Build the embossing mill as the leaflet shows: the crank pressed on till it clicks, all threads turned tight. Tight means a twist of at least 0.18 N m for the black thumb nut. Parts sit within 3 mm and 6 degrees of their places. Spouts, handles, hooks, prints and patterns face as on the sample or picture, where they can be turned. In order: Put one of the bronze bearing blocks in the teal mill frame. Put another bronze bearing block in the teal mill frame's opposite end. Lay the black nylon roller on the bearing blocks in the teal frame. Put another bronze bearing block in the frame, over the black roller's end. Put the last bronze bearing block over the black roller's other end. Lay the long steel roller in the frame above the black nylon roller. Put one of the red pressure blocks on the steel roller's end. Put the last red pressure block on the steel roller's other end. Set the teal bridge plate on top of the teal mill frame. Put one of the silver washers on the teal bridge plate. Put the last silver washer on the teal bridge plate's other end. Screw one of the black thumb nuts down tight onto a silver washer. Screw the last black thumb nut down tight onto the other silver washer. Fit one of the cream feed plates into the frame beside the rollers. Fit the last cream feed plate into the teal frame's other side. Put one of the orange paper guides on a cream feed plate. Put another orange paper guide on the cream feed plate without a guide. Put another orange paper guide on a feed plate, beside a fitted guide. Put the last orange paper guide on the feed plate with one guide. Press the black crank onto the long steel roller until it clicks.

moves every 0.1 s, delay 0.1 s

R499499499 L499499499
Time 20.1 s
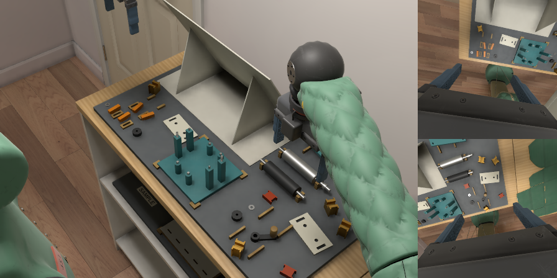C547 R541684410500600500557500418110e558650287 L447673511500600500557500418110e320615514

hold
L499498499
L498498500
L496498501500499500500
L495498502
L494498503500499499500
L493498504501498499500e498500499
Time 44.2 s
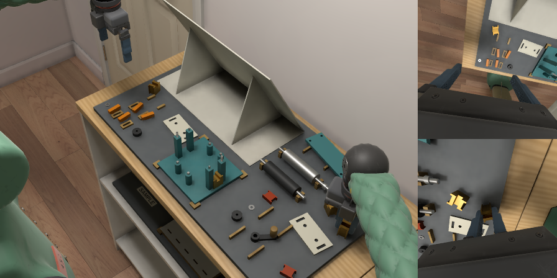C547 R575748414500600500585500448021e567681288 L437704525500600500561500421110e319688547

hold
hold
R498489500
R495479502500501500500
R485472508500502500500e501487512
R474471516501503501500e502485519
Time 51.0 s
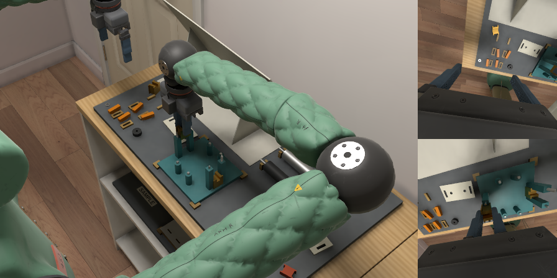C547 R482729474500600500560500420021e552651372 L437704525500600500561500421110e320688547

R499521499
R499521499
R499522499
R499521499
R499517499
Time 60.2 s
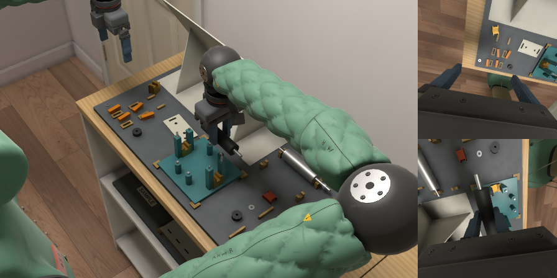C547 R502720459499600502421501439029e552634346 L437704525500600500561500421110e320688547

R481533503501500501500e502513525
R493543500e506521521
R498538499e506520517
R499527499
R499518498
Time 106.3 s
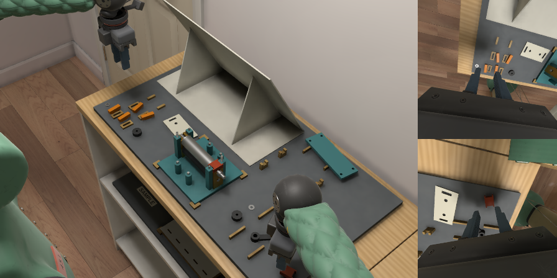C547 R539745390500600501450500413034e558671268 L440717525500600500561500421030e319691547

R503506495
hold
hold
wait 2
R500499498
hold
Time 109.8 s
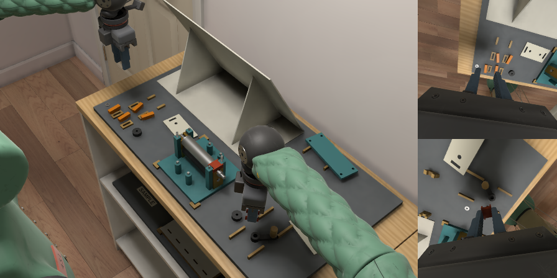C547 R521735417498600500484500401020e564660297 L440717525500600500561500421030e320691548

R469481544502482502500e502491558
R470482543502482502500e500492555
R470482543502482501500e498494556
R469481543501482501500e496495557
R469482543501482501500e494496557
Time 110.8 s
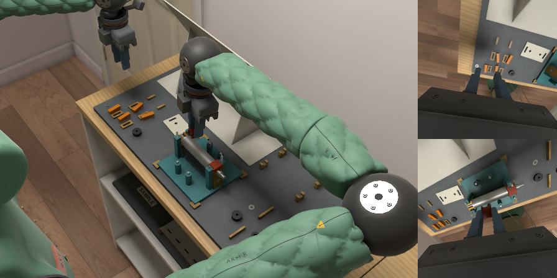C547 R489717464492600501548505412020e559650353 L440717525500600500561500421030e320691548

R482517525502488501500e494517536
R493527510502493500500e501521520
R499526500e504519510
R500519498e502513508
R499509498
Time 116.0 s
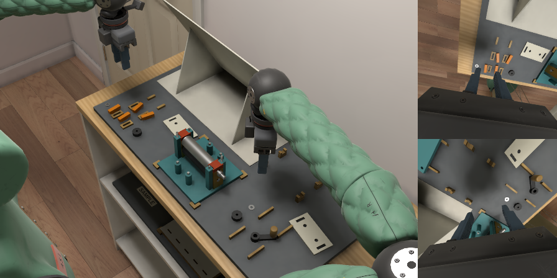C547 R532728446500600500486500401064e564653327 L440717525500600500561500421030e320691548

R550507478500522500500e503510476
R552508483500522500500e503511482
R551510496500522500500e503510498
R550512508500522499500e504510513
R542513525500522499500e504508532
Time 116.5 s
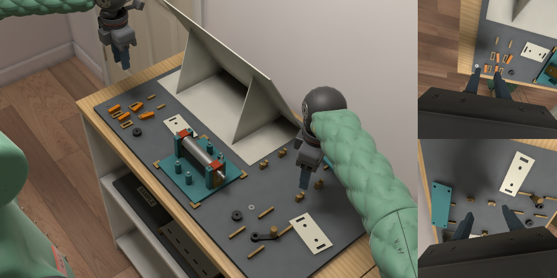C547 R559733440499600500448500415064e565657314 L440717525500600500561500421030e319691548

R532513538500522499500e503508546
R524512547500522500500e501508555
R518512548500521500500e499509557
R514510542501518499500
R511510535501515499500
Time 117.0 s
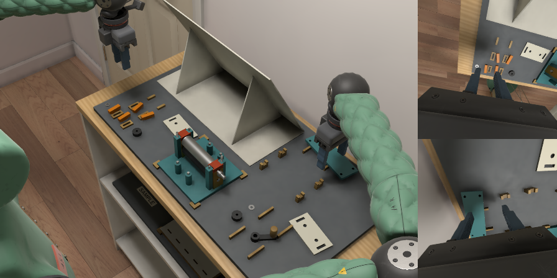C547 R574740460499600499419499441064e566660333 L440717525500600500561500421030e320691548

R507510524501511499500
R503509515500507499500
R501505506
hold
hold
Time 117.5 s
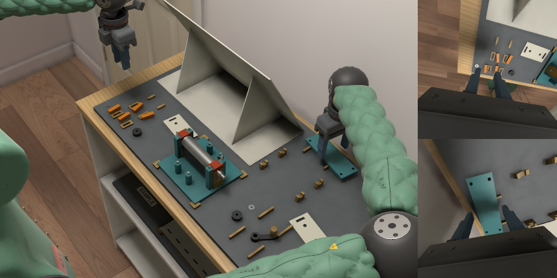C547 R577745470500600499412500453064e565663346 L440717525500600500561500421030e320691548

hold
hold
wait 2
R499503499501500500500
R499508499
R500510499
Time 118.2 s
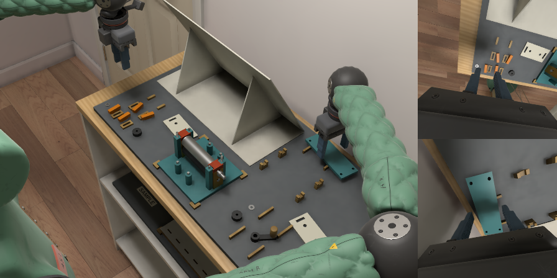C547 R577746470500600500412500453064e565664346 L440717525500600500561500421030e320691548

R500508499
R500505499
hold
R500500498
R499499498500500500460
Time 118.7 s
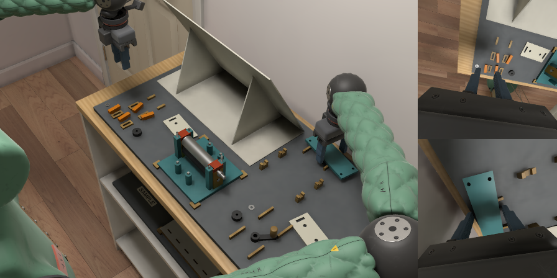C547 R577750470500600500412500453064e566666346 L440717525500600500561500421030e320691548

R500499499500500501460
R500498499500500500460
R500499499500500500490
R499499499500500500490
R499499499500500500490
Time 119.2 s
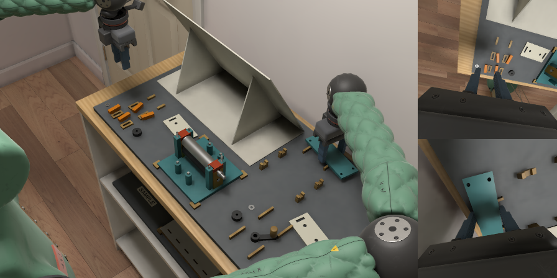C547 R577750470500600500412500453051e566666346 L440717525500600500561500421030e320691548

hold
hold
R500499498
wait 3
R498492493
R495485485501499500500
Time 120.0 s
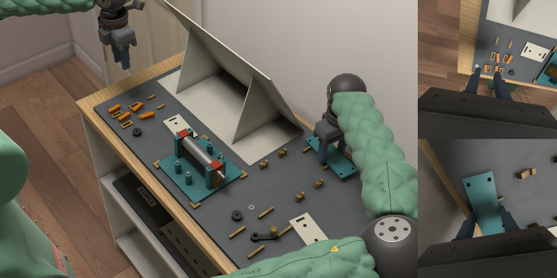C547 R577749469500600500412500453051e566666345 L440717525500600500561500421030e320691548

R490480472501498500500e501490478
R486479460500498500500e501488468
R483480454500498500500e501491462
R481482451500498501500e500493459
R476482455499498501500e498492463
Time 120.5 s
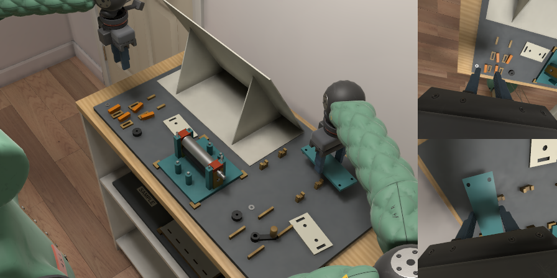C547 R570741452501600501413501450051e566660330 L440717525500600500561500421030e319691547

R469480460499498500500e497492468
R459480471500498500500e496490479
R452480484500497501500e495488493
R449482498
R447485507499498500500
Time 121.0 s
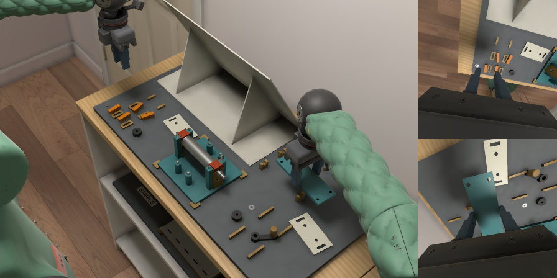C547 R551732438500600501415500447051e564653313 L440717525500600500561500421030e319691547

R448487514500498500500
R448487518500497500500e495487535
R450488520e494486539
R449488522500498501500e493486541
R451489521500497501500e492489541
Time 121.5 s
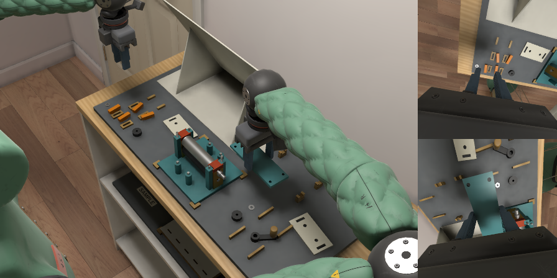C547 R524726446500600500417500444051e561645326 L440717525500600500561500421030e320691548

R451489521e490490541
R450489521501498500500e488489543
R454491520501498500500e488491541
R460496517500498500500e490495538
R468503513500498500500e492501534
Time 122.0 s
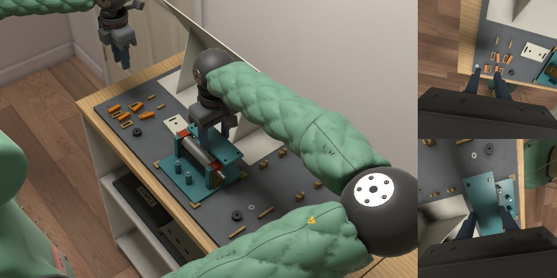C547 R499721458500600500420500440051e555638346 L440717525500600500561500421030e320691548

R480509507e497505523
R491512503e500508515
R497508500e501507509
hold
hold
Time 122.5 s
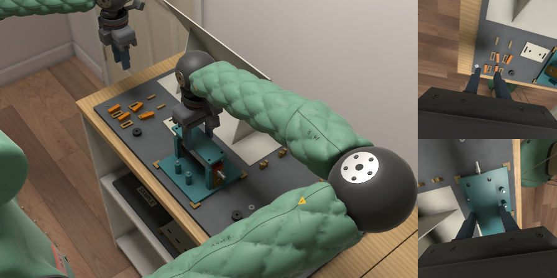C547 R492726461500600500421500439051e552638355 L440717525500600500561500421030e320691548

hold
hold
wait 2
R500499498
R501500498
R501502498499500500500
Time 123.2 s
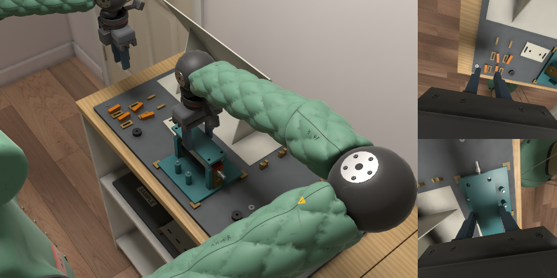C547 R492726461500600500421500439051e552638355 L440717525500600500561500421030e320691548

R500504498
R499505498
R500504498
R500504499
R500504499
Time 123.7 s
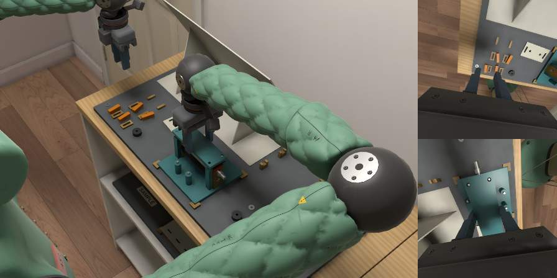C547 R492729461500600499421499439051e553639356 L440717525500600500561500421030e320691548

R499504499
R500503499
hold
R500500498
hold
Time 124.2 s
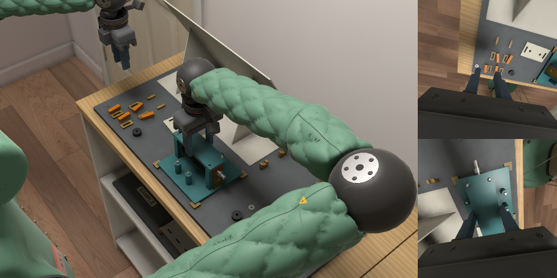C547 R492731461500600499421500439051e553640356 L440717525500600500561500421030e320691548

hold
R499499499500500500510
R499499499500500500508
hold
R500499498
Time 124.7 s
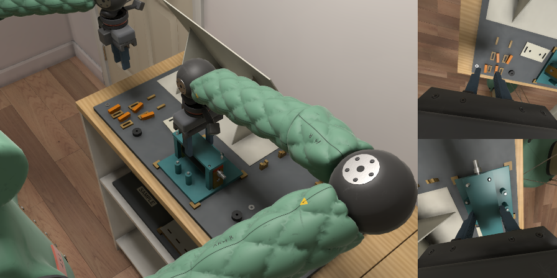C547 R492731461500600500421500439061e553641356 L440717525500600500561500421030e320691548

hold
hold
hold
R500489499
R500478499
R503466496500497499500e497489493
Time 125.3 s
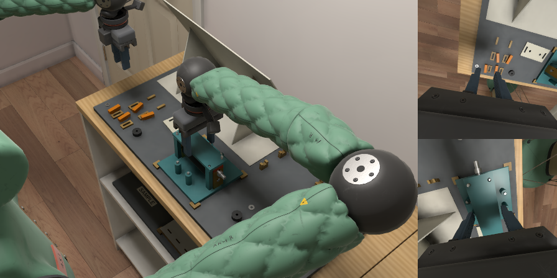C547 R492729461500600500421500439059e553640356 L440717525500600500561500421030e320691548

R509463490500492499500e499491486
R518477481500479500500e509506476
R527498473500468501500e519524470
R531511471500462501500e522532469
R531515471500460500468e521534469
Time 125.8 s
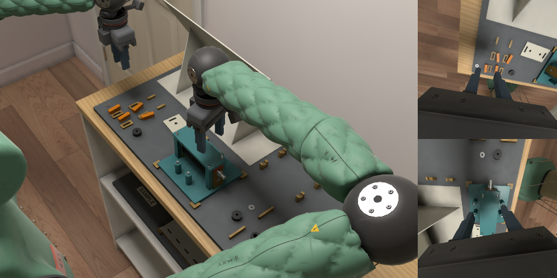C547 R501719453500600500446500416059e556640344 L440717525500600500561500421030e320691548

R528517471500460500500e518533469
R529516471500459500500e515531468
R528517471499459500500
R528519472500460500500
R524526476500460500500e510532475
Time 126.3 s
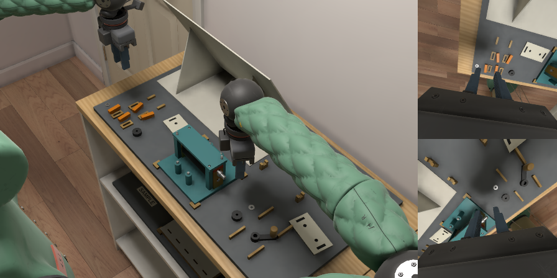C547 R516729438500600500517500401027e565656325 L440717525500600500561500421030e320691548

R519532481500462500500e508530484
R510535489500473500500e507526495
R504533495500485500500
R500526498
R500518499
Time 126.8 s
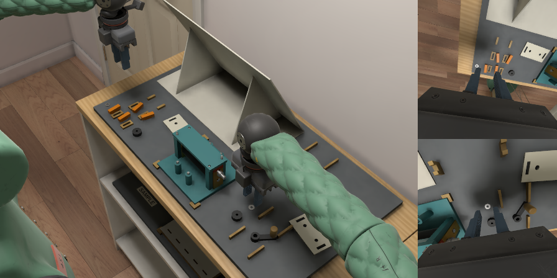C547 R523746432499600500561500421027e569670316 L440717525500600500561500421030e319691547

R500508499
hold
hold
hold
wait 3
R499503498
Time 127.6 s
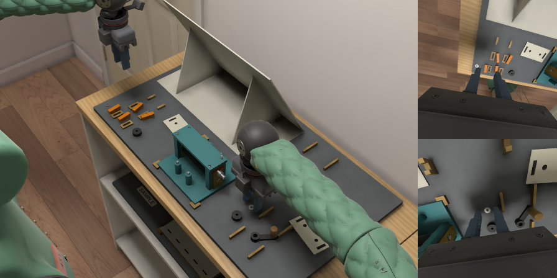C547 R524749432500600500561500420027e570672316 L440717525500600500561500421030e320691548

R500507498
R500508498
R500505499
R499502499
R500500499
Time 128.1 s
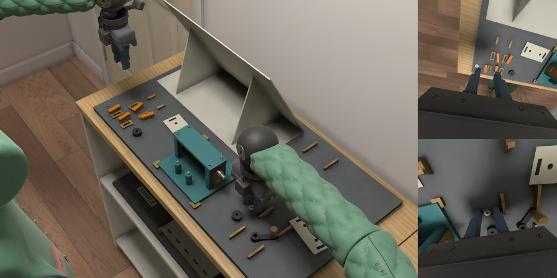C547 R524753432500600500561500420027e570674317 L440717525500600500561500421030e320691548

R500500499
R500499499500499499473
hold
R499499499500500500500
hold
hold
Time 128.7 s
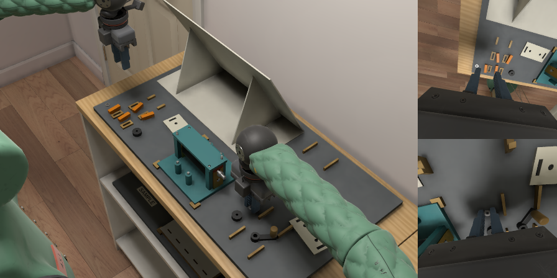C547 R523753432500600500561500421013e570674317 L440717525500600500561500421030e320691548

hold
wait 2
R498490501
R494479504499500499500e497487513
R488467511498500498500e495478523
R482460518496500497500e493473535
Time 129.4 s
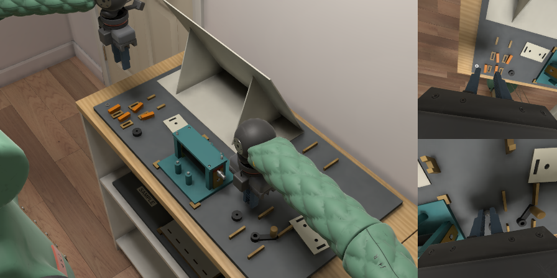C547 R522748433501600499561498421013e570672318 L440717525500600500561500421030e320691548

R479456522496500497500e491471539
R477454523496500497500e488470542
R477454522496500497500e487472540
R478458522496500497500e486474540
R480477519497500498500e488484537
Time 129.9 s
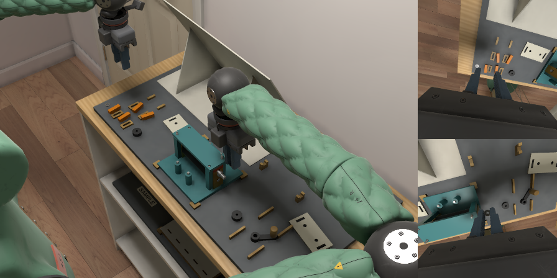C547 R511725445507599491561489421013e564656336 L440717525500600500561500421030e320691548

R483497515498500498500
R492511508
R498514502
R500509499
R499503498
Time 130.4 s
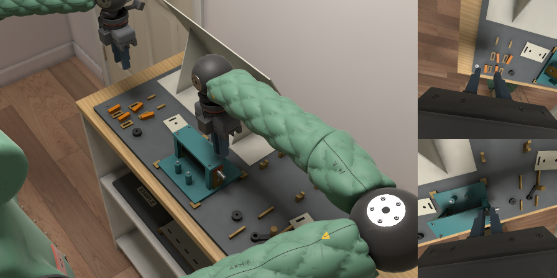C547 R506726451509599488560485422013e561652348 L440717525500600500561500421030e320691548

hold
hold
hold
hold
hold
hold
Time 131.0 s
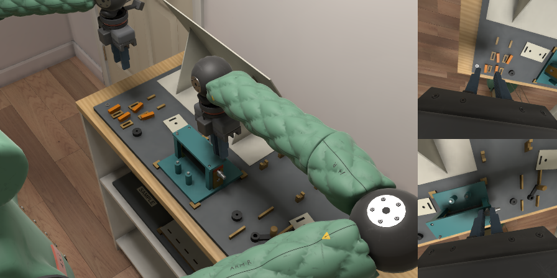C547 R505726451509599489560486422013e561652348 L440717525500600500561500421030e320691548

R501499499
hold
R501501499
R500502498
hold
R500500498
